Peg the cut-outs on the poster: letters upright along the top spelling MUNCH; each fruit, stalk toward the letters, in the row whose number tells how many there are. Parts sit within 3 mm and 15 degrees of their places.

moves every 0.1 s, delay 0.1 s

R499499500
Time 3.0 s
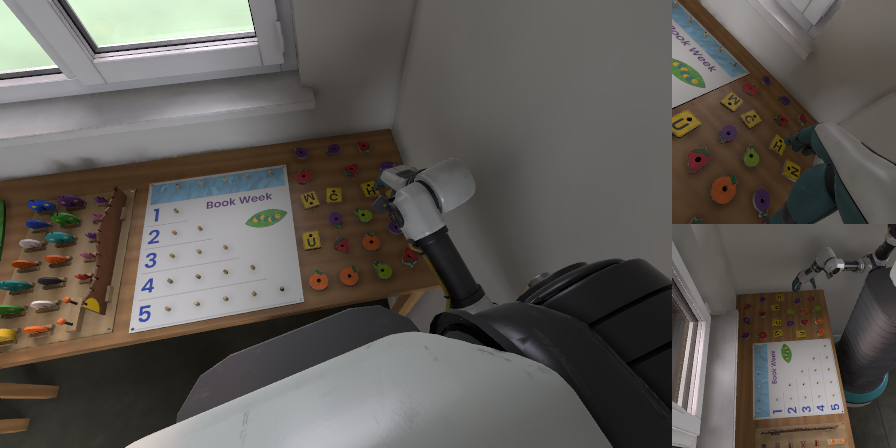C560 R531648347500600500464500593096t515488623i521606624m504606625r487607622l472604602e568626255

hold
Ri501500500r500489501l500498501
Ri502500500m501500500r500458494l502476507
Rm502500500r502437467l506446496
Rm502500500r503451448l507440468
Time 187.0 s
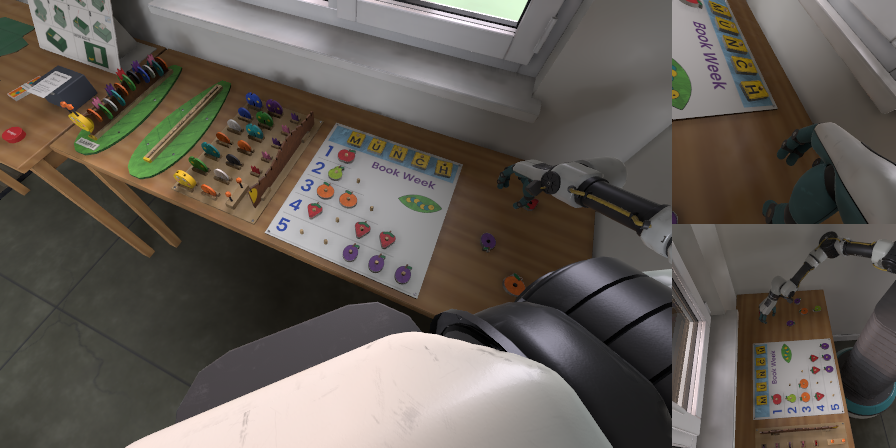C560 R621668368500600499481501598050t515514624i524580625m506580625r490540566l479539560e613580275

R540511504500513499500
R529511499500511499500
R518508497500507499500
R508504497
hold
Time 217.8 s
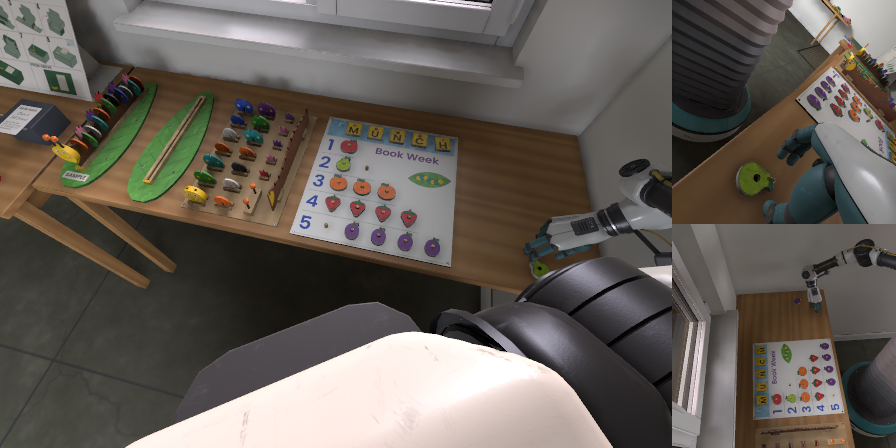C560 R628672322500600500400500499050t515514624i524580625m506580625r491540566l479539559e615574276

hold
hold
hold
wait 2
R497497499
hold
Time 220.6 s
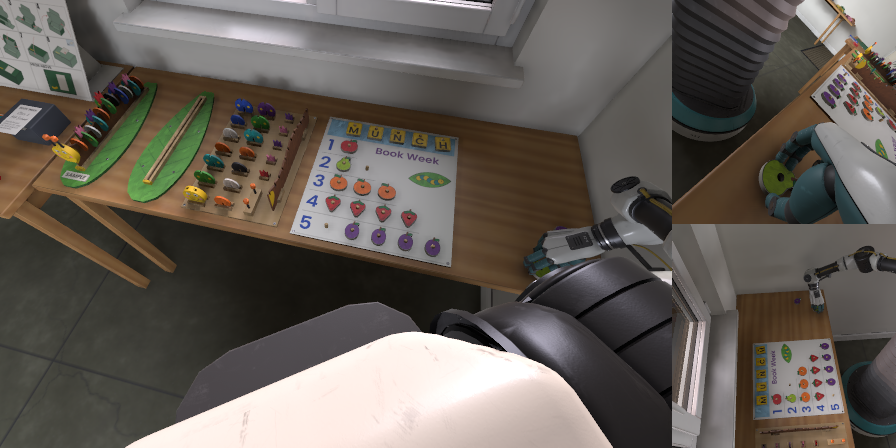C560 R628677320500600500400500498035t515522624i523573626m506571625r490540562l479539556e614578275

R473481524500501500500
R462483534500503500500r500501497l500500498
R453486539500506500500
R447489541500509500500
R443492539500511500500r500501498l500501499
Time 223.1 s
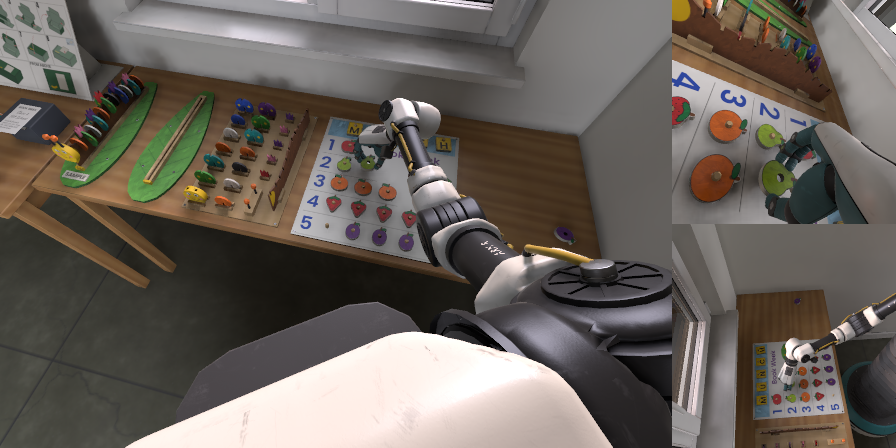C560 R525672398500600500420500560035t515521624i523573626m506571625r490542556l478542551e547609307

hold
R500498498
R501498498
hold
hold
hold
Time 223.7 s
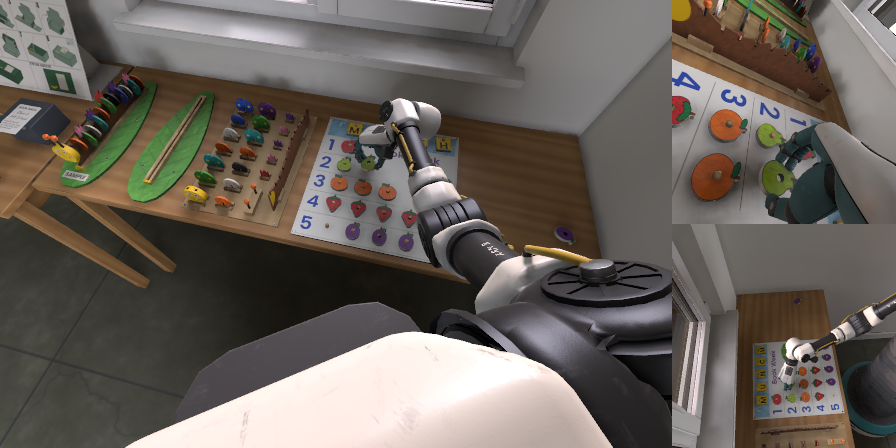C560 R525672398500600500420500560035t515521624i523573626m506571625r490542556l478542551e547610307

R500502499
R500505499
R499507499
R499507499500500500500
R499507499
R500507499t500511498i500493499m500495499
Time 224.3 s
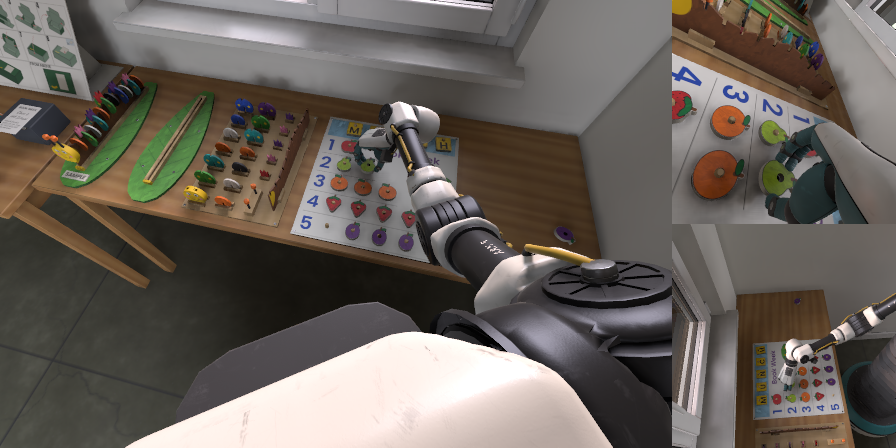C560 R525676398500600500420500559035t515521624i523573626m506571625r490542556l478542551e546608309

R500505499t500504500i500498500m500498500
R500503499t500499500i500501500m500501500
Rt500497500i499503500m500503500
R500500498t500496500i499506500m500505500
Rt500496500m500506500r500500503l500499501
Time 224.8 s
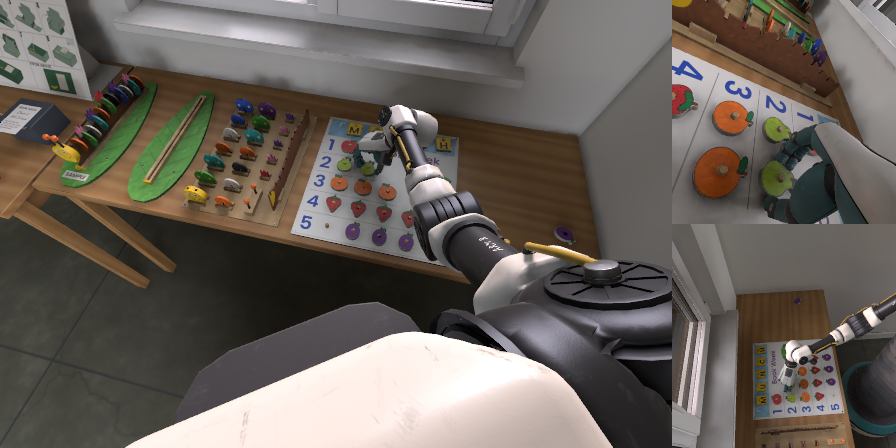C560 R525678398500600500420500559040t515518625i524574626m506573625r490542556l478542551e546608310

Ri500505500r500499504l501498505
Ri501504500r500498507l500499504
R499496499m500502500r500500504l500499503
R499488499i501503500r500501503l500500502
R505480497500502500500t500501500i500499500m500499500r500500502
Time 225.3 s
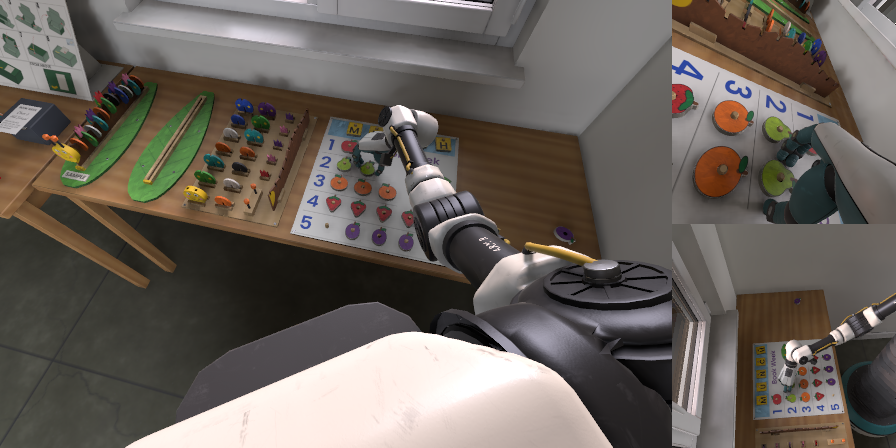C560 R525678398500600500420500559049t515515625i524580626m506579625r490541563l478540556e546608309

R515476492500505500500i500497500r500500502l501500502
R529479486500510500500
R541481481500515500500r500499501l500500502
R551486477500518500500r500499501l500500502
R556491475500520500500
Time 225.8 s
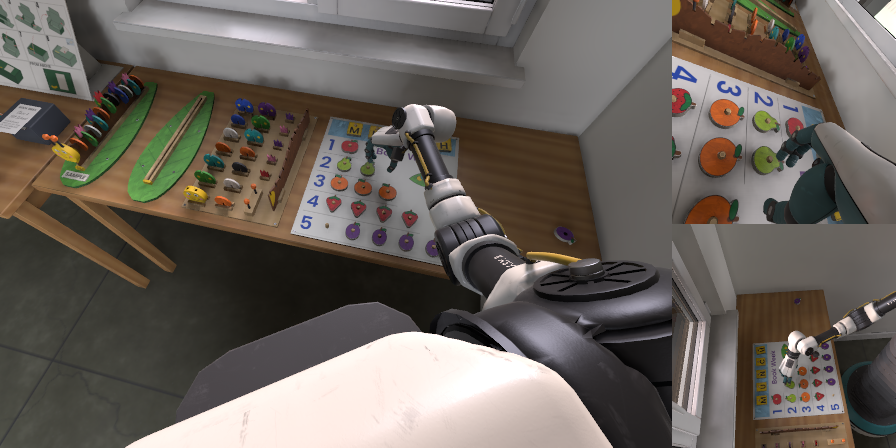C560 R538668393500600500430500571046t515516625i524577626m506577625r490541565l478539559e563615296

R558496474500522500500
R558498474500522500500
R559499473500522500500
R559499474500522500500
R560499474500522500500
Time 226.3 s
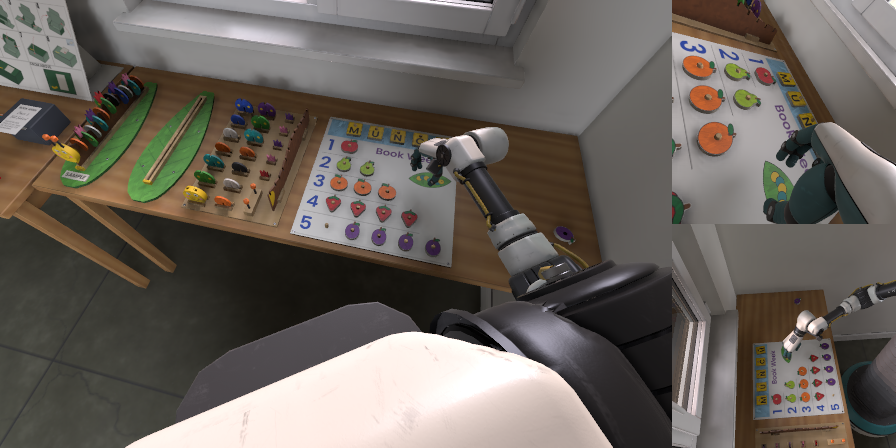C560 R567667380500600500461500592046t515516625i524577626m506577625r490540566l478539560e590609278

R559498474500522500500
R558498475499521500500
R555499476499520500500
R552499477500520500500
R549499478500519500500
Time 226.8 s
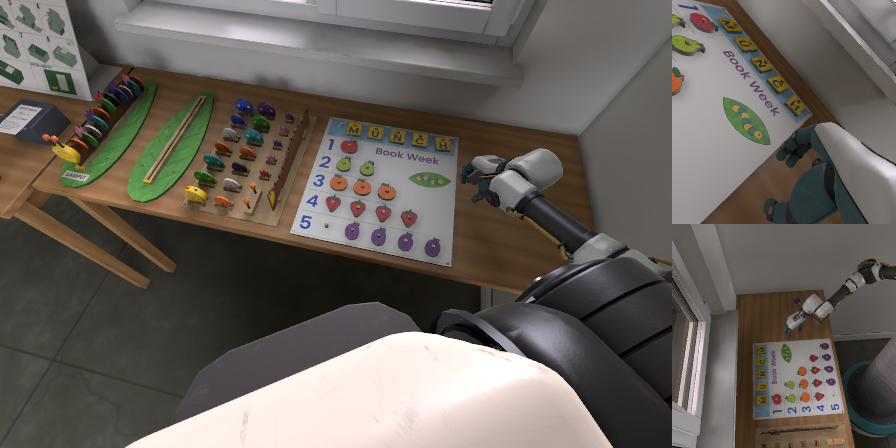C560 R596667368500600500495500600046t515516625i524577626m506577625r490540566l478539560e610590268

R547499480500518500500
R546499480500517500500
R545499480500517500500
R545499479500518500500
R548501478500519500500
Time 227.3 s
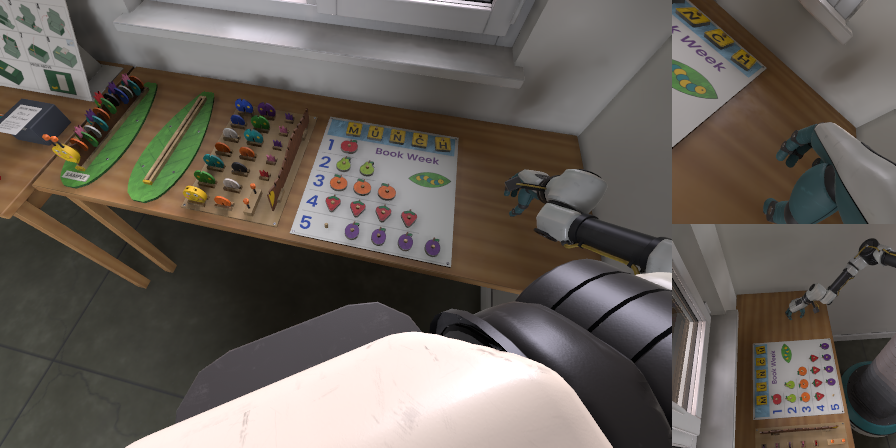C560 R619668359500600500525500597046t515516625i524577626m506577625r490540566l478539560e618572269

R552503477500520500500
R552505476500520500500
R548505478500518500500
R540505481500515499500
R530505485500511499500
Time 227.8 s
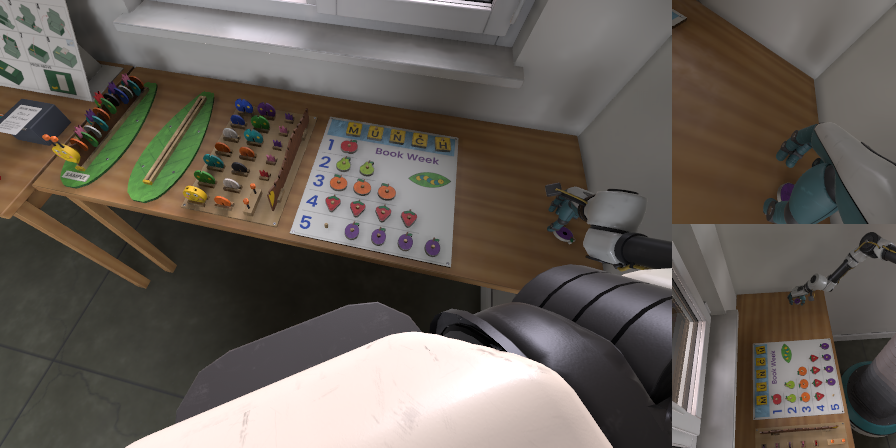C560 R642671349500600500552500586046t515516625i524577626m506577625r490540566l478539560e619570267

R518503490500507499500
R507501495
R500498498
hold
hold
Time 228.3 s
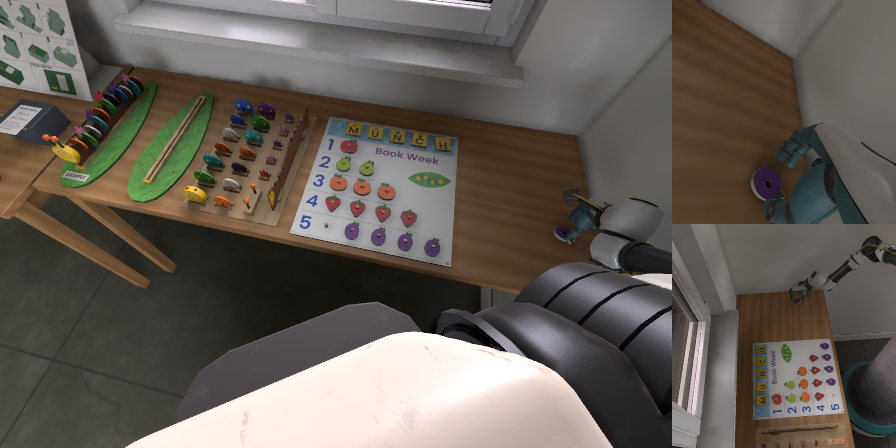C560 R651673345500600500561500579046t515516625i524577626m506577625r490540566l478539560e618575264

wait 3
R497496500
hold
R497496499
hold
hold
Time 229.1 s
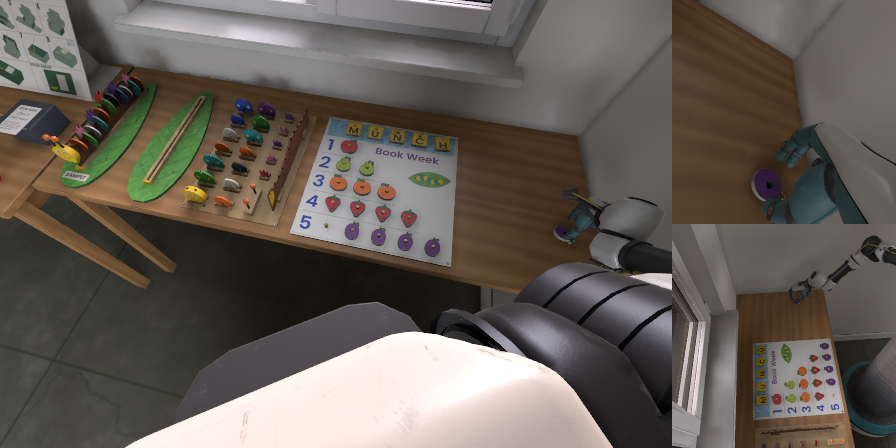C560 R651673345501600500561500579046t515516625i524577626m506577625r490540566l478539560e618574265

R499503498500501501500
R499510498500502501500
R498513498
R497512499t500505500i500494500m500495500
R498508499
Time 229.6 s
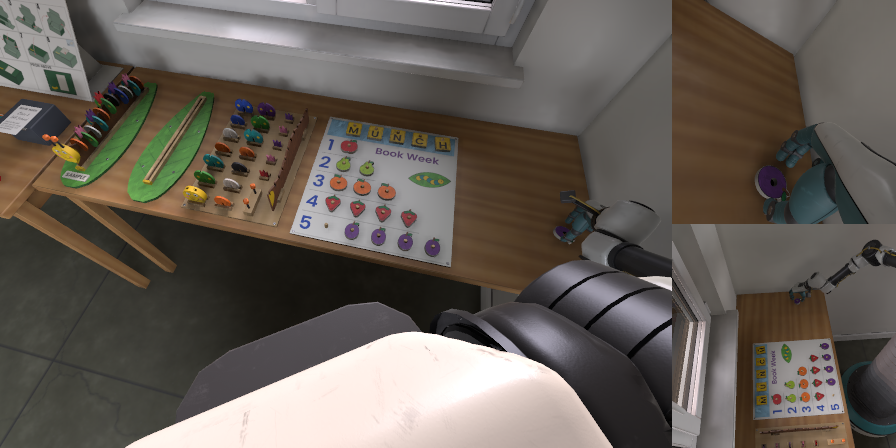C560 R651677345499600500562500578046t515516625i524577626m506577625r490540566l478539560e616581263

R498505500t500505500i500494500m500495500
Rt500504500i500494500m500495500
R498499499t500505500i500494500m500495500
Rt500500499i500499500m500495500
Rt500505499i499496499m500499499
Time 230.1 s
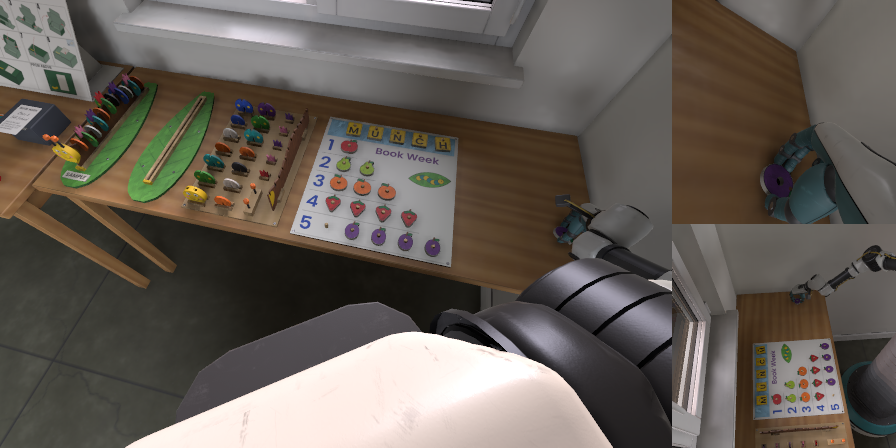C560 R651680345500600500562500578033t515521625i524569626m506570626r490540566l478539560e613586262

Rt501511497i499494498m500497498r500500498l501500498
Rt501518497i499491498m500494498r500500497
Rm500493498r500500497l501500497
R498494499t501516497i499490498r500500497
R498486499r500500497l501500498
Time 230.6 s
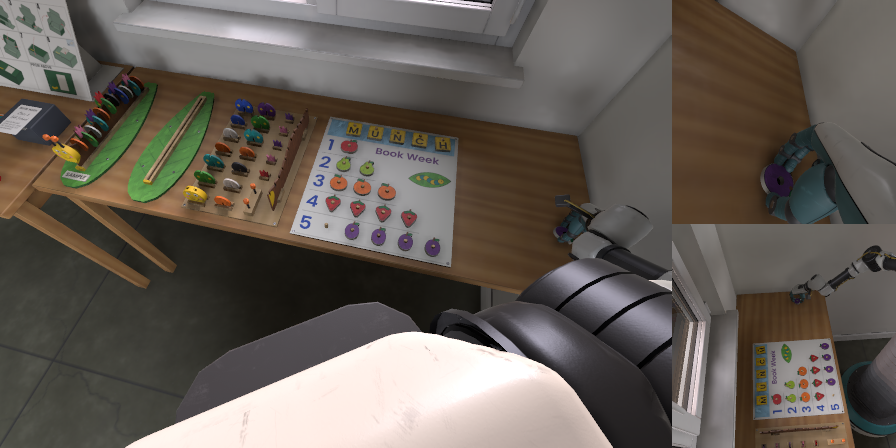C560 R651680345500600500562500578031t515523624i524569626m506570625r490540563l479540557e614585262

R494479504499498500500r500500497l501500498
R485476511499496500500r500500497l500500498
R473475520500492500500
R462476529500488500500r500501497l500500498
R452480533500484500500
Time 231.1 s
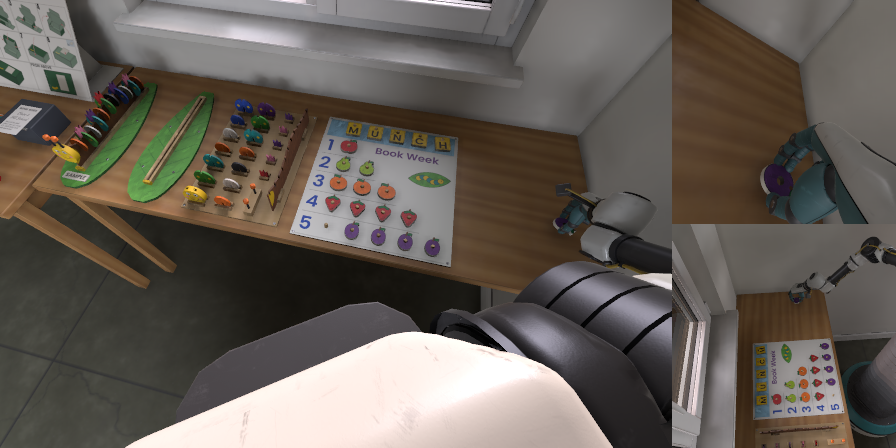C560 R644671351500600500556500583031t515523624i524569626m506569625r490540559l479540554e618572268

R443488530500481500500
R437494522500478500500t502516496r500501499l500501499
R433497513500475500500
R433497507500473500500
R432498504500472500500r499501499l500501499
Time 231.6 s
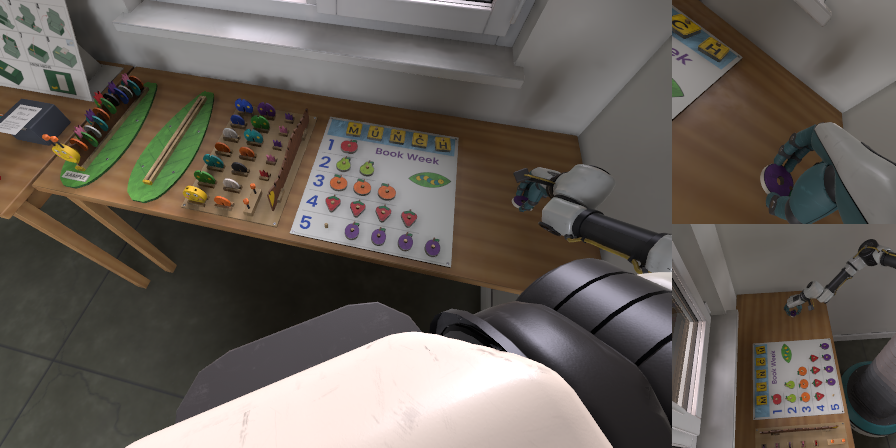C560 R619667362500600499527501596031t515523624i524569626m506569625r490542557l478540552e616578268

R432498503500472501500
R433498502500473501500
R433498503500473500500
R433498503500473500500
R433499503500472500500
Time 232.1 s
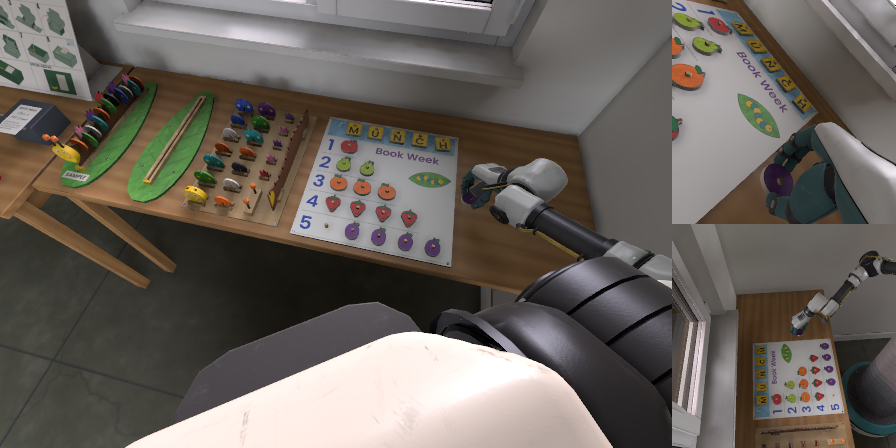C560 R586667364500600499481501598031t515523624i524569626m506569625r490542556l478541551e609592267

R433499503500472500500
R432499503500472500500
R431498503500472500500
R432498502500472500500
R432499500500473500500
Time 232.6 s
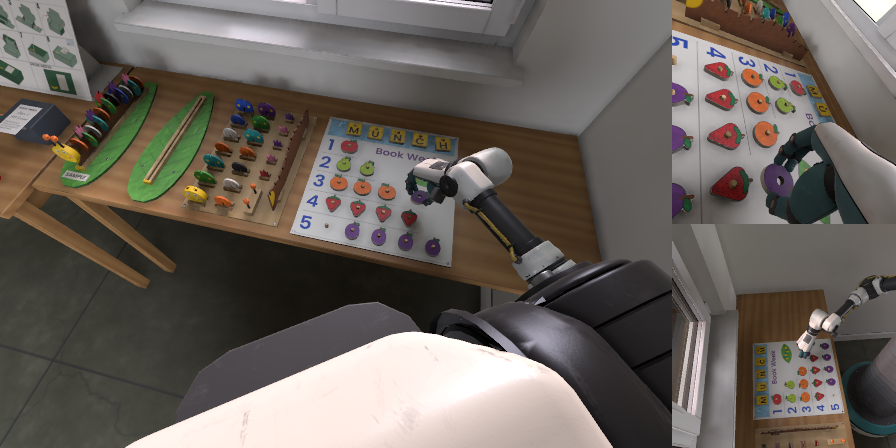C560 R549667366500600499434501575031t515523624i524569626m506569625r490542556l478541551e584615273

R433499494500473500500
R435498486500473500500
R441500478500474501500
R450503473500477501500
R462507472500481500500
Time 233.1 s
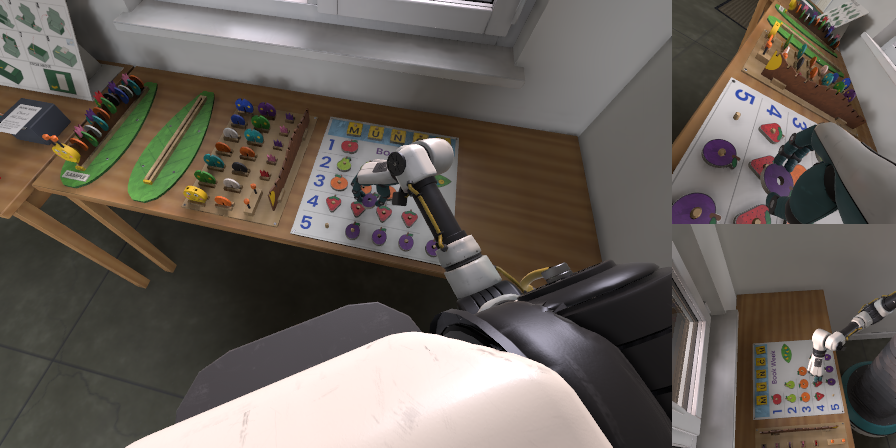C560 R518667360500600499408500539031t515523624i524569626m506569625r490542556l478541551e558625276

R473508476500485500500
R484506484500490500500
R492503492t503515496m499492497r500501500
hold
hold
